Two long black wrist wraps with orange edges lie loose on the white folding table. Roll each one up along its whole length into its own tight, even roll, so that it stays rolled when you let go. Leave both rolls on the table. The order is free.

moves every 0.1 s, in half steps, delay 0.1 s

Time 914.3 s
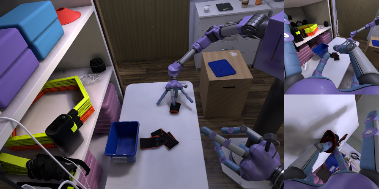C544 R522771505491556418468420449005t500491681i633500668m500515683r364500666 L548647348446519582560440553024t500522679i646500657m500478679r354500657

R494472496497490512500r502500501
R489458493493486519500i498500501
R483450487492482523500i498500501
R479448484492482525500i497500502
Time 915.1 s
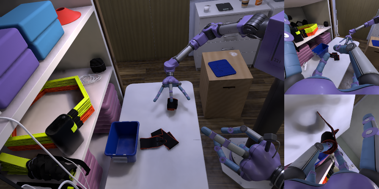C544 R515753499494547412501412453005t500491681i625500673m500515683r376500674 L548647348446519582560440553024t500522679i646500657m500478679r354500657

R451458466490486525500i496500502
R447472460492486525500i496500502
R451486460492488523500i496500502
R461496467493492519500
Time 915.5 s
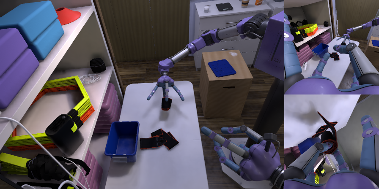C544 R505744492496541409523411459005t500491681i621500675m500515683r371500671 L548647348446519582560440553024t500522679i646500657m500478679r354500657

R474500480497496510500i497500501
R487502491498498504500
Ri498500500
Ri498500501
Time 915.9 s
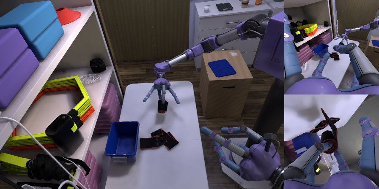C544 R499744487497538407532413464005t500491681i617500677m499515683r371500671 L548647348446519582560440553024t500522679i646500657m500478679r354500657

hold
hold
hold
hold
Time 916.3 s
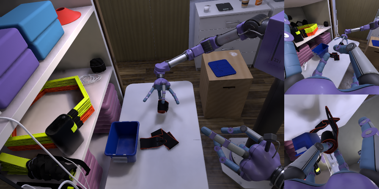C544 R499744487497537407532413464005t500491681i615500677m499515683r371500671 L548647348446519582560440553024t500522679i646500657m500478679r354500657

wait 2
R502512500
R506526500
R512538501500498504500
R518540503501498508500
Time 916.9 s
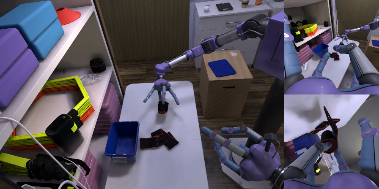C544 R500747487497537407532413464005t500491681i615500677m499515683r371500671 L548647348446519582560440553024t500522679i646500657m500478679r354500657

R526540504501498508500
R535538505501496508500
R541536507
R545532509
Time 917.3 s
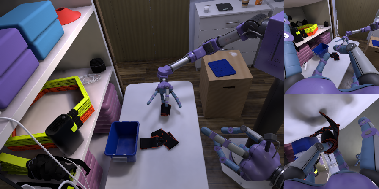C544 R505755488497537407538415464005t500491681i615500677m499515683r371500671 L548647348446519582560440553024t500522679i646500657m500478679r354500657

R547528508502500498500
R543524507504502498500
R536520503502502496500
R530518504
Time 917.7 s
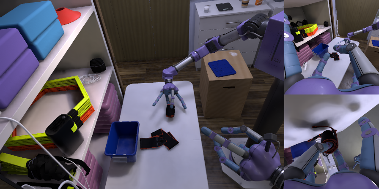C544 R514761489497539408537415463005t500491681i615500677m499515683r371500671 L548647348446519582560440553024t500522679i646500657m500478679r354500657

R516510503500500496500
hold
hold
hold
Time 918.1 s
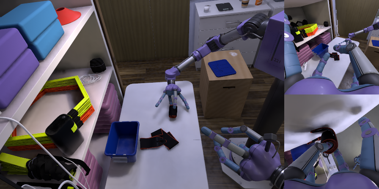C544 R518764490497539408535414463005t500491681i615500677m499515683r371500671 L548647348446519582560440553024t500522679i646500657m500478679r354500657

R500500500
hold
Ri501500499m501482491
Rt500508496i504500498m501484492r498500499
Ri507500496m501485493r496500497
R504504504499506488500t500507496i510500495m501486493r495500496
R510510505500510476500i510500494r493500495
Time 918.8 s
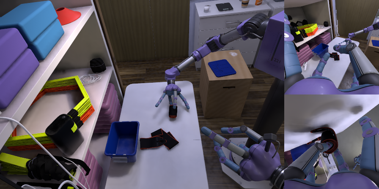C544 R518764490497539408535414463005t500491681i618500676m500516683r371500671 L548647348446519582560440553024t500522679i646500657m500478679r354500657

R515514507500512470500t500507497i510500495m500487494r492500494
R517514509500512470500t500506497i508500495r491500493
R519514511500512472500i507500496m500488494
R519510509500512474500i505500496r494500495
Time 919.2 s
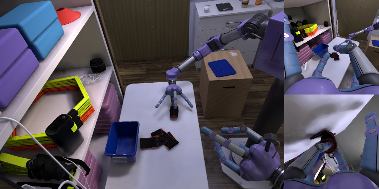C544 R521766491497539408514409461005t500491681i631500669m500515683r366500667 L548647348446519582560440553024t500522679i646500657m500478679r354500657

R519510507498510478500i504500497r494500495
R519508507499508482500i503500498
R516506505499506486500i503500498r494500495
R512504503501502490500
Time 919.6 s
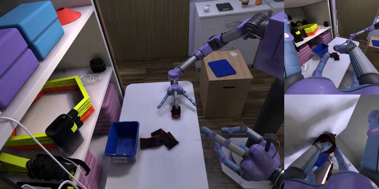C544 R525768493497539408496408461005t500490681i636500665m500515683r365500666 L548647348446519582560440553024t500522679i646500657m500478679r354500657

R506502502
R502500502500500498500i501500499r495500496
hold
R500500500
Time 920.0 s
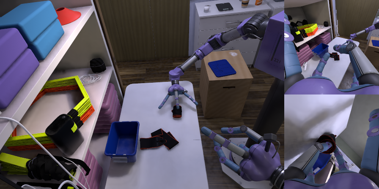C544 R527769493497539408491408461005t500490681i638500664m500515683r363500665 L548647348446519582560440553024t500522679i646500657m500478679r354500657

hold
R502502502r498500498
R508502505502502498500i501500499m500489495
R513504509506502496500r498500498
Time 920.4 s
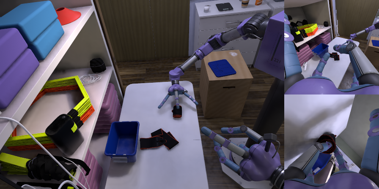C544 R527769494497539408491408461005t500490681i638500664m500515683r360500663 L548647348446519582560440553024t500522679i646500657m500478679r354500657

R515504511506502496500i502500499
R517504511504502496500t500506497
R519504513504502496500
R519504511504502496500r495500496
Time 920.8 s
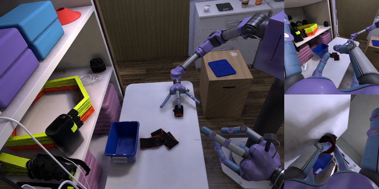C544 R531770496497543410487410458005t500490681i641500662m500515683r362500664 L548647348446519582560440553024t500522679i646500657m500478679r354500657

R515502507504502496500i501500499
R508502503
R504500502
hold
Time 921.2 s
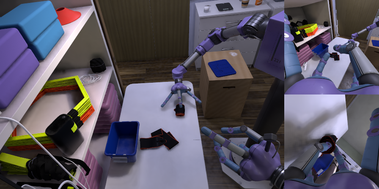C544 R533770497497545411484411456005t500490681i641500662m500515683r357500661 L548647348446519582560440553024t500522679i646500657m500478679r354500657

hold
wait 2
R500498498504500500500t500504497m500491495
R500498496506498502500t500495498i502500498m500500496r499500499
R500496494510498505500t500486500i504500497m500509497r498500498
